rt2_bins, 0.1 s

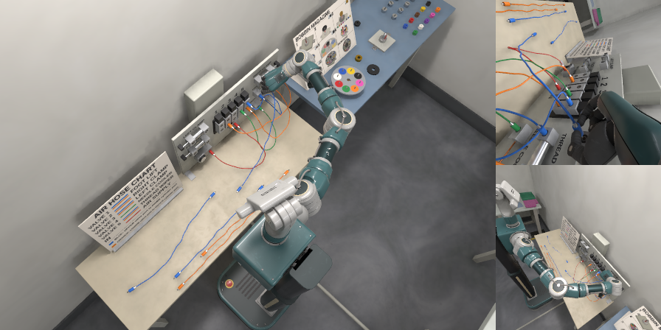R 527 -538 285, 54 1 -84, 0 100 1, 2, tips 19 34 107, 18 57 108, 7 45 63, -10 43 56, -22 42 51. Base. Camera -30 269 1702, 23 -31 -92, -73 -68 4

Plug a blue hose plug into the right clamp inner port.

0 131 128 128 128 127 130 255 128 128 128 128 128 128 128 128 128 128 128 128 128 128 128 128 128 128
